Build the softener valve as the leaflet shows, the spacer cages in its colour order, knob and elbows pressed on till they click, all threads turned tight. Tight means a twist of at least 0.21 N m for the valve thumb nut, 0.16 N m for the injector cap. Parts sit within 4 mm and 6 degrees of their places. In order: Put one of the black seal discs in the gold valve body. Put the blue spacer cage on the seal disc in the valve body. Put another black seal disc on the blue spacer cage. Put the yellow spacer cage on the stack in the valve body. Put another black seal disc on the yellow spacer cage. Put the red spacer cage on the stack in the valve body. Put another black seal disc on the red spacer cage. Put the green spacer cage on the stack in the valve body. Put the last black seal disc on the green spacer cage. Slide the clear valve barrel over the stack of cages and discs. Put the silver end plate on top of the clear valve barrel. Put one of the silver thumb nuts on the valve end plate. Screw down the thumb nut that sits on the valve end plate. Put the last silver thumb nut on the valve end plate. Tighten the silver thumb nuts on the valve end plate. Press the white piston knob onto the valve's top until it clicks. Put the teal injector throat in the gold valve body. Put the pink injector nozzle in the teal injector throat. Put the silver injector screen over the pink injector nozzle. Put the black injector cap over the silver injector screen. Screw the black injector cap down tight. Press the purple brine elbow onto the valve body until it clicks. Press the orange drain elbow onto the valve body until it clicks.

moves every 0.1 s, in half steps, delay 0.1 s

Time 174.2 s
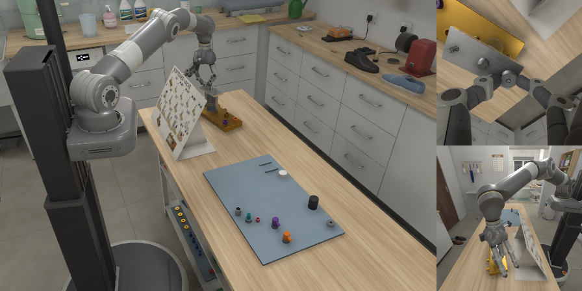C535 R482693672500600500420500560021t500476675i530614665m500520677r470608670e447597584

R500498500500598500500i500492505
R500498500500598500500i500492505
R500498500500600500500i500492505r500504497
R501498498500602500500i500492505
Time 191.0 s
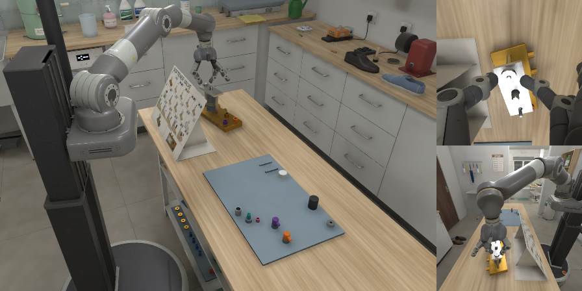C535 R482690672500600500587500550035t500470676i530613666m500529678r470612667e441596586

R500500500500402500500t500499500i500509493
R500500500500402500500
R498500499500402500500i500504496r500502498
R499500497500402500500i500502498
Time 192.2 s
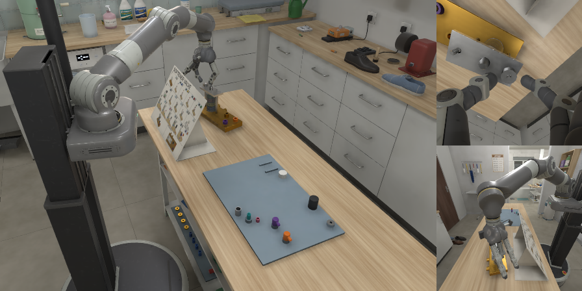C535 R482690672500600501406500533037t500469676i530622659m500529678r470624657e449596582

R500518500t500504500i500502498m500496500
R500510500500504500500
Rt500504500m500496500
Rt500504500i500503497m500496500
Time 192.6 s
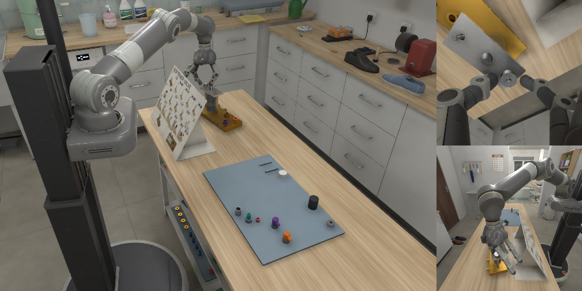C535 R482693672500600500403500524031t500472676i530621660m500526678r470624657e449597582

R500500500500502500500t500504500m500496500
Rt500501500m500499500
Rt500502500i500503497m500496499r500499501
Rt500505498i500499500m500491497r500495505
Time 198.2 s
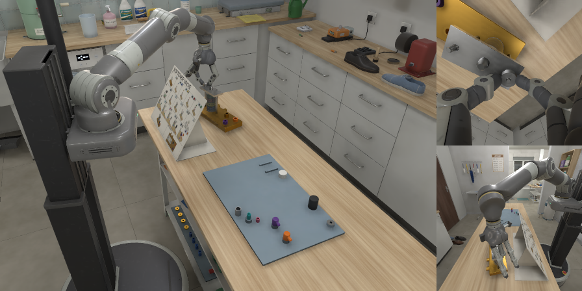C535 R482693672500600500425500566020t500476675i530610669m500520677r470611668e447597583

R500500500500598500500r500494504
R500498500500598500500r500497502
R500500500500598500500t500508498i500501499
R500500500500598500500r500499501
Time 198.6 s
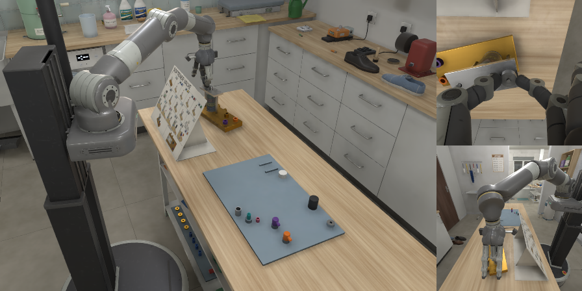C535 R482693672500600500482500598020t500476675i530606672m500520677r470607671e445597585

R500498500502598501500
R501500498502600501500
R501500498500602500500t500507498m500490497r500501499
R500500500500602500500m500491497
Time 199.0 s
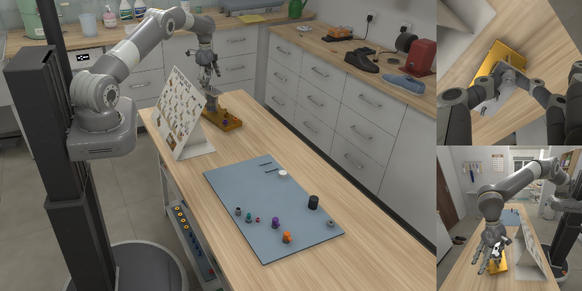C535 R482693672500600500556500583020t500476676i530603673m500520678r470606671e442597586

R500500500500602500500t500506498r500501499
R500500500500604500500t500505498m500492497r500497502
R500500500500602500500m500493498r500496502
R500500500500602500500
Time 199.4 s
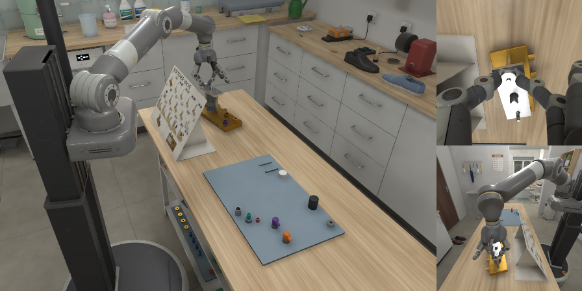C535 R482693672500600500598500518021t500476676i530603673m500520678r470605672e439597587

R500500500500598500500
R500500500500564500500m500492497r500497502
Rt500504499i500505497m500493498
Rt500502499i500502499m500497499r500499500
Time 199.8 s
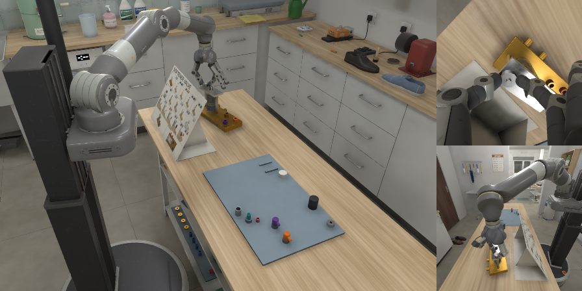C535 R482693672500600500596500470021t500476675i530603673m500521678r470602674e437597588

R500496500t500499500i500499500m500501500r500501499
R500488500500500500500t500498500i500498501m500502500
R501482498500498500500t500496500m500503500r500502499
R501486498500472500500t500495500i500502499m500505500r500503499
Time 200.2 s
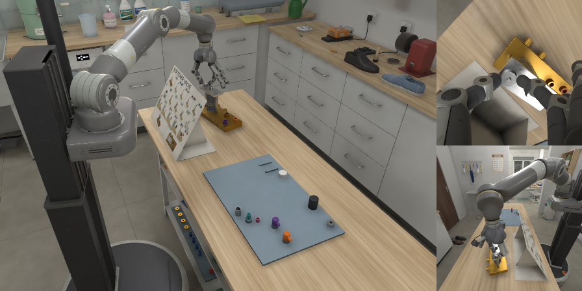C535 R482691672500600500596500471025t500474675i530603673m500522678r470602673e437596588

R500496500500444500500t500495500i500512492m500506500r500512493
R500500500500430500500i500513491m500505500r500514491
R500502500500430500500r500514489
R501508498500456500500i500510492r500510492
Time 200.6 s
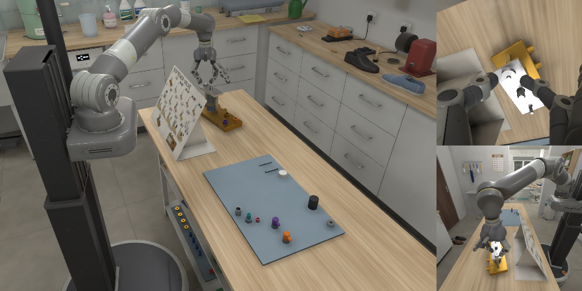C535 R482690672500600500598500519035t500470676i530615665m500528678r470616665e439596587

R501516498t500503500i500510491m500497500r500509492
R500516500t500504500i500508493m500495500
R500506500500504500500
Rt500504500m500495500
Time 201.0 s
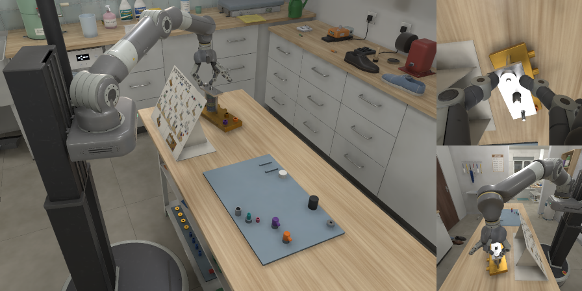C535 R483693672500600500597500525029t500473675i530624657m500525678r470621661e440597587

Rt500504500m500496500
Rt500502500i500499501m500497499
R500500500t500504499i500495504m500493498r500501499
R500500500500504500500t500507497i500493506m500488495r500497502
R500500500502524501500t500508497i500492506m500487495r500494505
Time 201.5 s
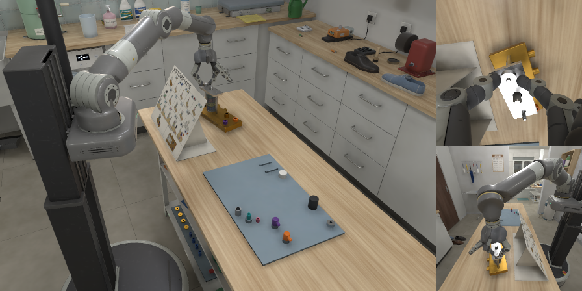C535 R483693672500600500597500523023t500475675i530621660m500521677r470618663e440597587

R500500500502548501500t500510497i500492506m500487495r500493505
R498498499500560500500i500492506r500495503
R500500500500560500500i500492505r500496503
R500500500500538500500i500492505m500487496r500493504
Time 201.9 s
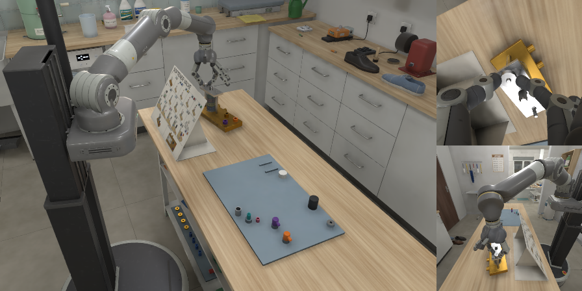C535 R482693672500600500599500488021t500476675i530613666m500521677r470610668e438597588

Rt500507498m500490497
R500498500t500503499i500501500m500496499r500499500
R500496500500500500500t500499500i500505497m500501500r500505497
R500488500t500498500m500502500
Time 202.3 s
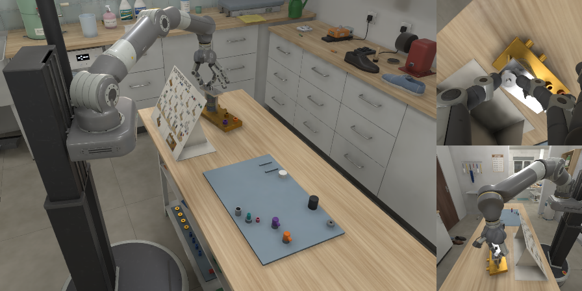C535 R482693672500600500597500477022t500475675i530608669m500521678r470606671e438597588

R500482500500496500500t500497500m500503500
R500486500500466500500t500495500i500502499m500505500r500502499
R500496500500430500500i500507495m500505500r500507494
R500500500500414500500i500509493m500504500r500509493
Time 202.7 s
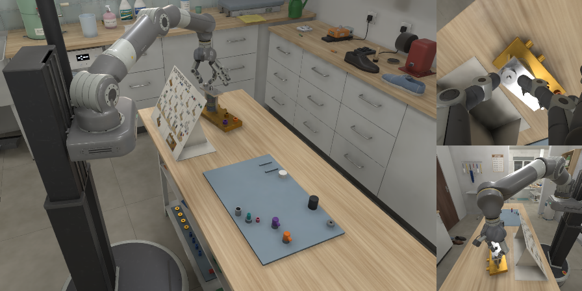C535 R482690672500600500600500495030t500472675i530613666m500525678r470612668e439596587

R501498498500412500500t500498500i500509493r500509492
R501498498501412498500i500507494r500511491
R500500500501412498500m500501500r500508493
R500500500500412500500i500502498r500507494
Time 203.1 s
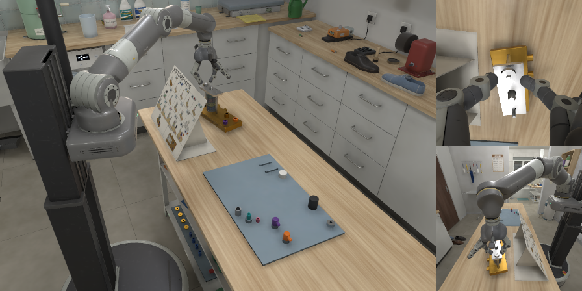C535 R482690672500600501581499559035t500470675i530623659m500528678r470619662e441595586

R500500500500416500500
R500510500500446500500i500501499r500502498
R500520500t500502500m500497500
R498518499t500504500m500496500
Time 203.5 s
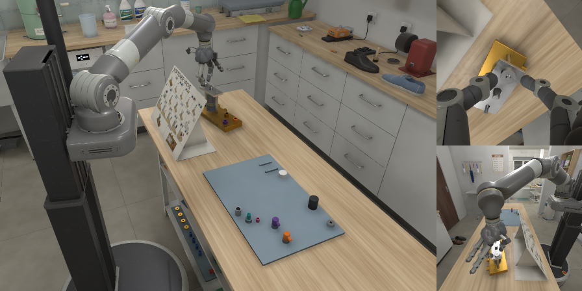C535 R482692672500600500542500591036t500469675i530624657m500529678r470624658e443597585

R500506500500506500500
Rt500504500m500496500
Rt500504500m500496500
Rt500501500m500496500
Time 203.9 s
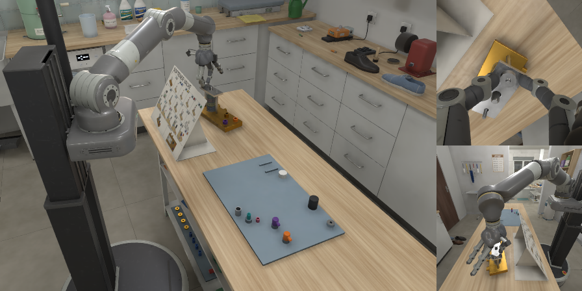C535 R482693672500600500544500590027t500473676i530624657m500523678r470624657e443597585

Rt500501499i500499501m500498499r500499501
R500500500500504500500t500506498i500495504m500492497r500495504
R501500498500538500500t500514495i500493506m500480492r500493506
R501500498500578500500t500522491i500492506m500469485r500492506
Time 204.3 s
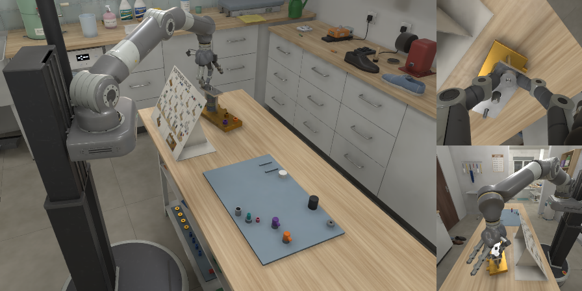C535 R482693672500600500549500587023t500474675i530622659m500521677r470622659e443597586

R500500500500596500500t500523491i500492506m500468484r500492506
R500498500500600500500t500524491i500492506m500467484r500492506
R501498498500600500500i500492505r500492505
R501500498500596500500i500492505r500492505
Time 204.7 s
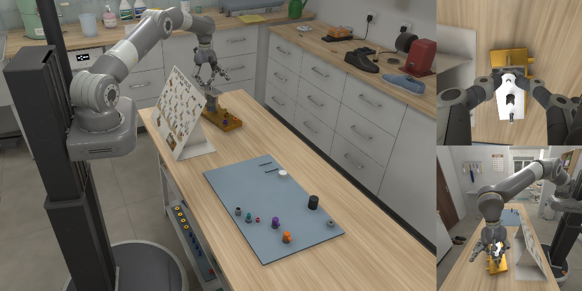C535 R482693672500600500595500533019t500477674i530613666m500519676r470612667e440597587

R501502498500562500500i500492505r500492505
Rt500519492i500492505m500473487r500492505
Ri500492504m500474487r500492505
R496514500i500492504m500473486r500493504
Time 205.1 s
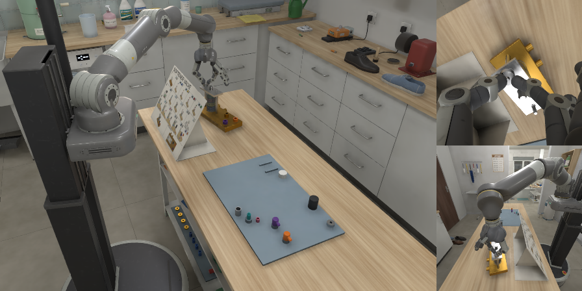C535 R483692672500600500600500496006t500484672i530603672m500513675r470603672e439597587

R496514500500504500500t500516493i500494503m500472485
R496514500500526500500
R496514500499546502500e486506507
R496514500499536502500
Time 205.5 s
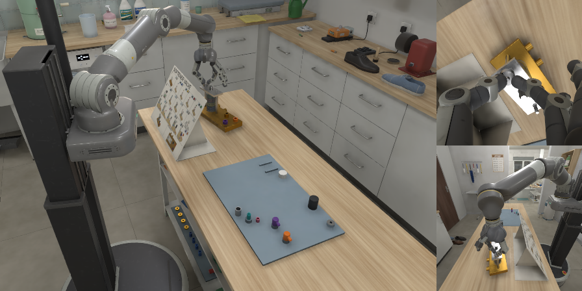C535 R483692672501600501599500483006t500484673i530596675m500513675r470598675e437596588

hold
R496514498498504499500
hold
hold
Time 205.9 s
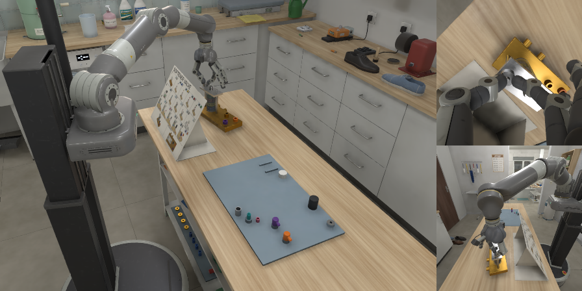C535 R483692672501600501596500472006t500484673i530596676m500514675r470597676e437596588

R496514498499518502500
R496514498499532502500t500514494i500499501m500473487r500498500
R496514500499524502500t500513495m500475488
Rt500512495i500499500m500476489r500499500
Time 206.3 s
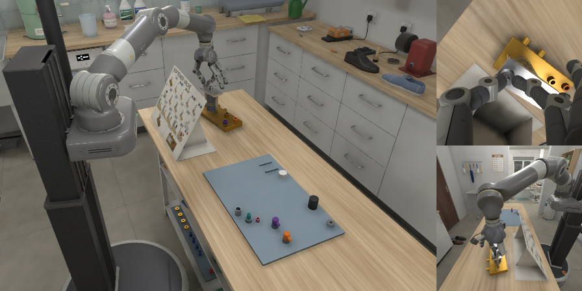C535 R483691672500600501591500459006t500485673i530596676m500514675r470596676e436596588

R496514500t500506497i500507496m500485493r500508496
Rt500493501i500517491m500502500r500520489
Rt500485503i500523486m500514503r500521487
R496512500t500483504i500520487m500517503r500516489
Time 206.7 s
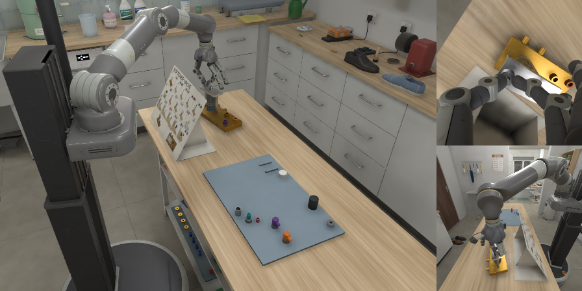C535 R483692672500600501591500458007t500484672i530606671m500514675r470608670e436596588

Rt500480505i500514489m500519504r500513490
R500502500t500485503i500508493m500508501r500509493
R504472495t500496500m500501500
R507448488501498498500t500501500i500505496
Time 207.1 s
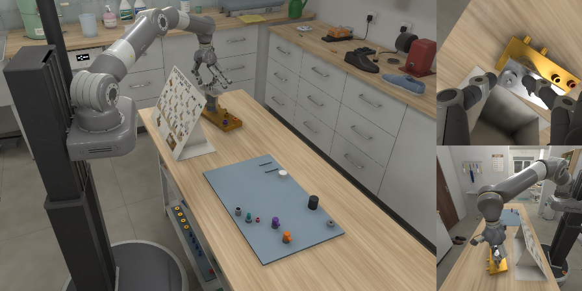C535 R482692672500600500591500458043t500465677i530621661m500532678r470624658e436596588

R516440466500494500500t500504499i500505496
R529444441497490501500
R547460413498486499500
R556478396498484499500
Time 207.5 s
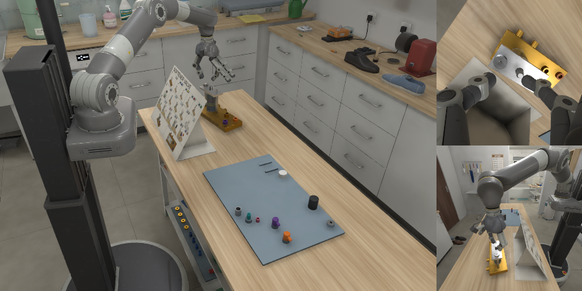C535 R488680662500600500593500463039t500467676i530624658m500530678r470624657e437580581

R557494387497482501500
R557504387497480501500
R558512390497478501500
R558514390497476501500
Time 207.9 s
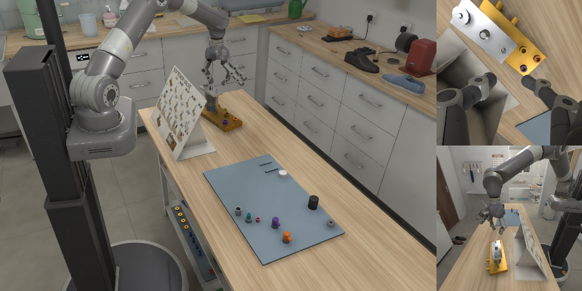C535 R501679638500600500597500477039t500468676i530625657m500530678r470625657e443567569

R558518390497476501500
R558520390498476499500
R558522390498474499500
R557522389497472501500
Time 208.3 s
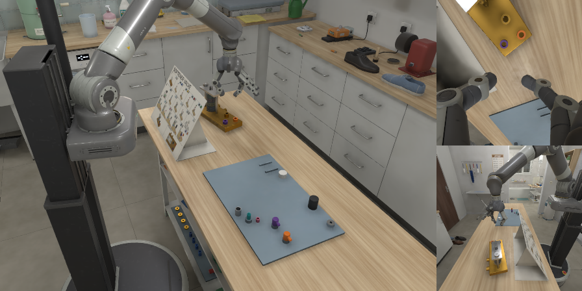C535 R514684614500600499600500496039t500468676i530625657m500530678r470625657e451562558

R558522390497472501500
R558524390498472499500
R558524390498472499500
R558522390496470498500
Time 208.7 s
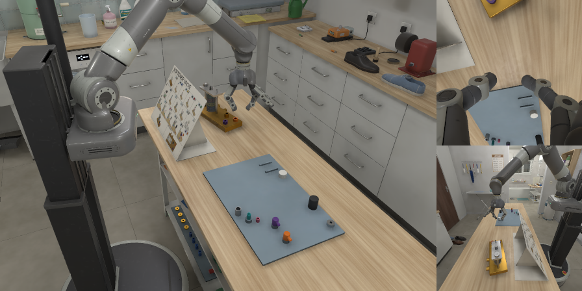C535 R527689589500600498598500519039t500468676i530625657m500530678r470625657e460561547

R558522390498470499500
R556522391498470499500
R557524387498470499500
R558524390498470499500
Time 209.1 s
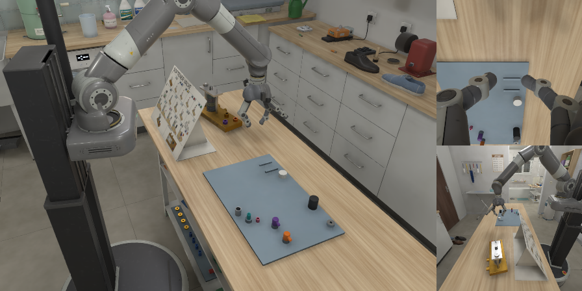C535 R540694565502600496591500542039t500468676i530625657m500530678r470625657e470563536

R558522390499472497500
R556522391499472497500
R558522392499470497500
R558522390499472497500
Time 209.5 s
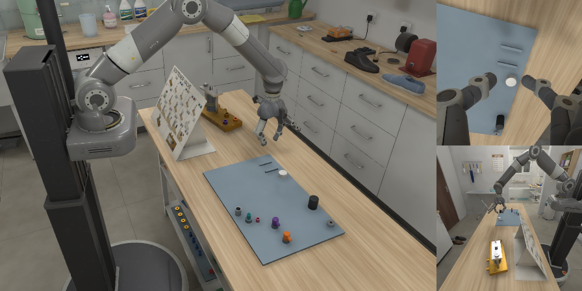C535 R553699541503600496579500561039t500468676i530625657m500530678r470625657e478568522

R558524390499472497500
R557524389499472497500
R557524389499474497500
R558522390499476497500
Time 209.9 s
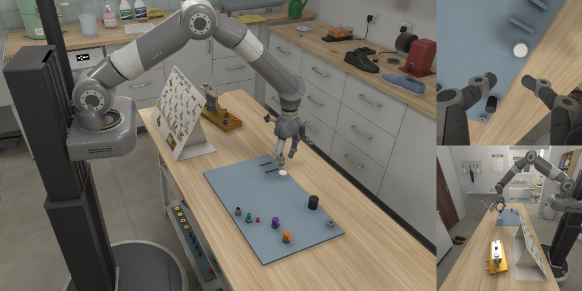C535 R566704516505600496564500577039t500468676i530625657m500530678r470625657e486576507

R558522390499476497500
R557524389499478497500
R558526392499480497500
R558526392499480497500
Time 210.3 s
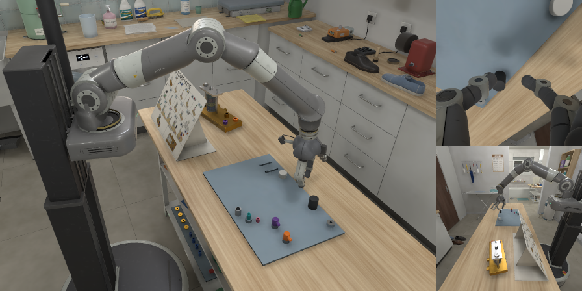C535 R579710492506600497549500587039t500468676i530625657m500530678r470625657e492589493

R554528395499482497500
R552528400499486497500
R544528421499490497500
R531526441499492497500
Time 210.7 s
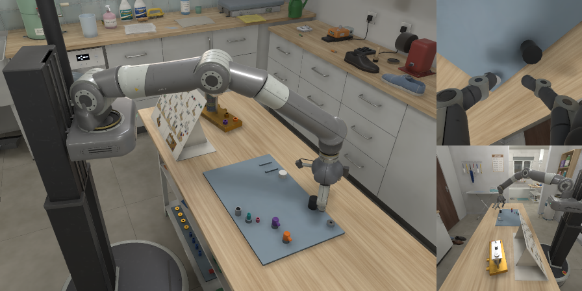C535 R591716470507600497537500593039t500468676i530625657m500530678r470625657e496610482

R517514470
R506504492
hold
hold
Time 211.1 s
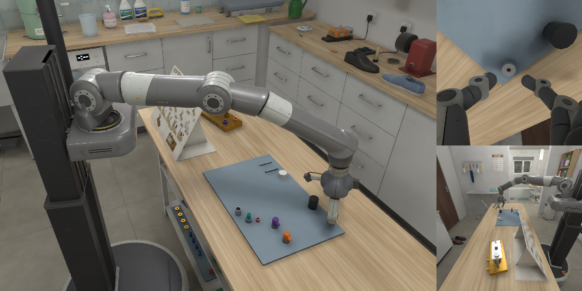C535 R594719464508600497535500594039t500468676i530625657m500530678r470625657e497616481

R502520501
R502540501
R502548501500498500500
R502538501
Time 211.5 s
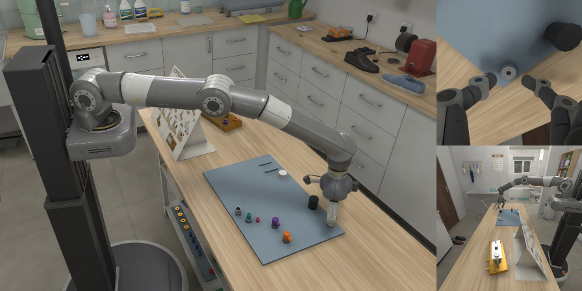C535 R594724464508600497535500594039t500468676i530625657m500530678r470625657e497622481

R500522500
R500506500
hold
Rt500504500m500496500
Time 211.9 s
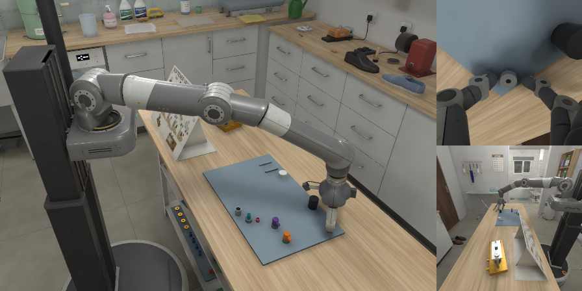C535 R594728464508600497534500594038t500468676i530625657m500530678r470625657e497625481

Rm500495500
Rt500504500
Rt500504500m500495500
Rt500504500m500495500
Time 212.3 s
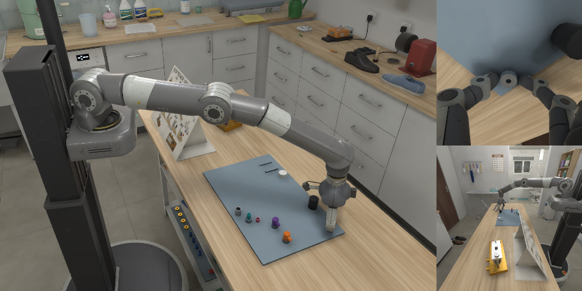C535 R594728464508600497534500594031t500471676i530625657m500526678r470625657e497625481

Rt500504500m500495500
Rt500504500m500495500
Rt500499500m500495500
Rt500504499i500499501m500493498r500499501
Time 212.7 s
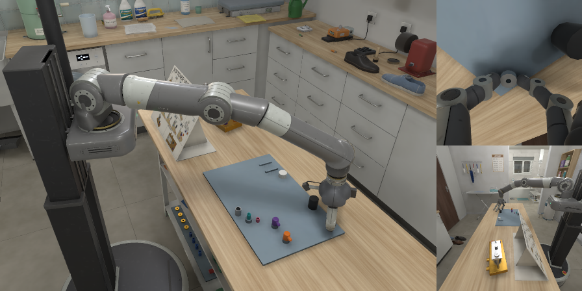C535 R594728464508600497534500594023t500474676i530625657m500521679r470625657e497624481

Rt500510497i500495504m500485494r500495504
R500500500t500515495i500493506m500480491r500493506
R500488500i500493506r500493506
R500474500t500515495i500492506m500480492r500492506
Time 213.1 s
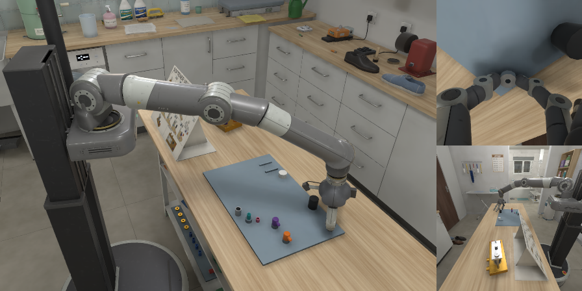C535 R594727464508600497534500594020t500475675i530619662m500519678r470619662e497624481

R500466500i500492506r500492506
R500468500i500492506r500492506
R498482499i500492505r500492505
Ri500492505m500479491r500493504
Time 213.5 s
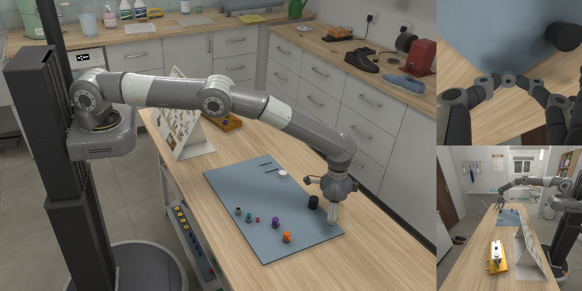C535 R594721464508600497534500594020t500476675i530608670m500519678r470608670e497618481

Ri500495503r500497502
R500500500i500494503r500495503
R499496502
R492478514i500496502r500497501
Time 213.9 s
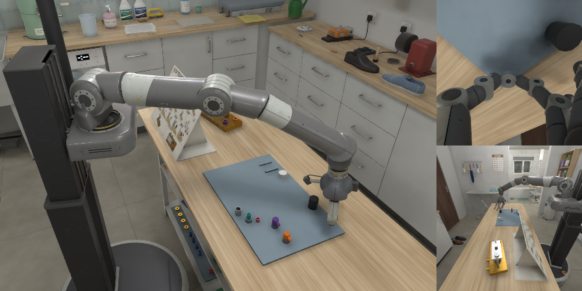C535 R594721464508600497534500594020t500476675i530601673m500519678r470603673e497618481

R484460533i500495502r500498501
R472454558r500498501
R459458578500498500500i500496502r500496502
R453464593500496500500i500497501r500497501
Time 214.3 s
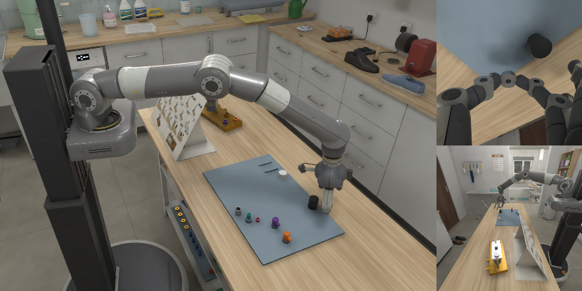C535 R588713476509600497533500594020t500476675i530597675m500519678r470600674e494598485

R447468602
R445474607501496503500r500498501
R444476609r500497501
R444480609499496502500
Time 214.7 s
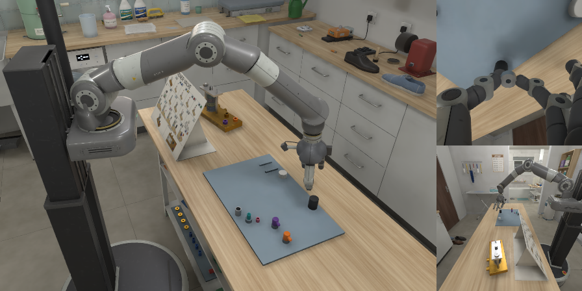C535 R576707499509600498531499595020t500476675i530594676m500519678r470597676e489581496

R444482609499496502500
R444482609501496503500
R444482609501494503500
R444484609
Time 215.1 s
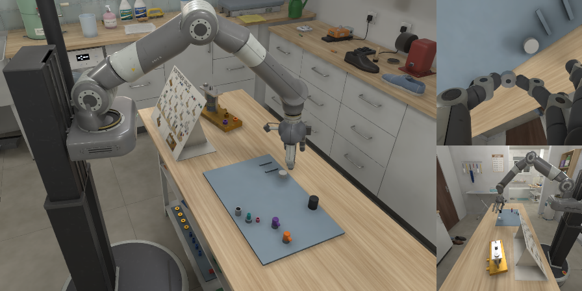C535 R564703523509600498528500596020t500476675i530594676m500519678r470595676e483571508

R444484609500496500500
R444484609500494500500
R444484609501494503500
R444484609501494503500
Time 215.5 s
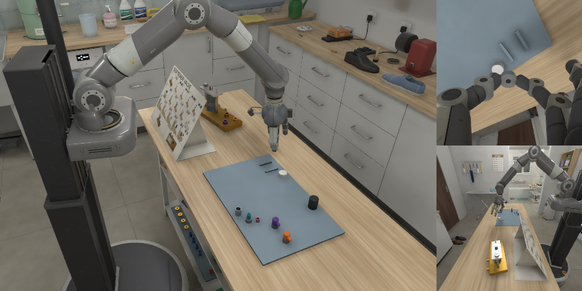C535 R551699547509600498524500597020t500476675i530594676m500519678r470595676e477565520

R446482610
R444484609499496502500
R444484609500494500500
R444484609500494500500
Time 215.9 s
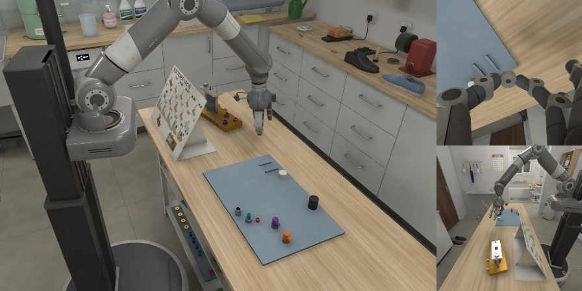C535 R539696571509600498520500598020t500476675i530594676m500519678r470595676e470562532

R444482609502494501500
R444482609e468500556
R444484609500496500500
R444484609500494500500
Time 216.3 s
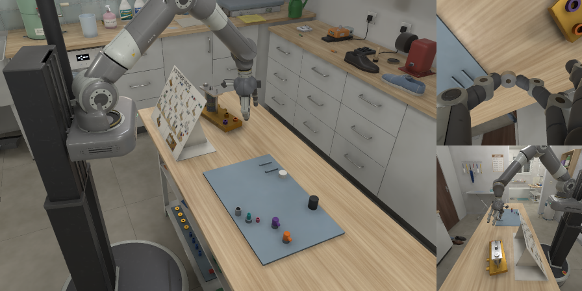C535 R526692595509600499517500599020t500476675i530594676m500519678r470595676e463562544

R444484609500494500500
R445484607500496500500
R445486607500496500500
R444486609
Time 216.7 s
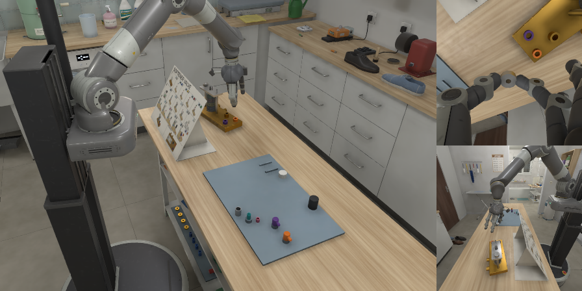C535 R514688620509600499513500599020t500476675i530594676m500519678r470595676e457565555

R444486609502496501500
R444486609
R446490605500496500500
R454498589
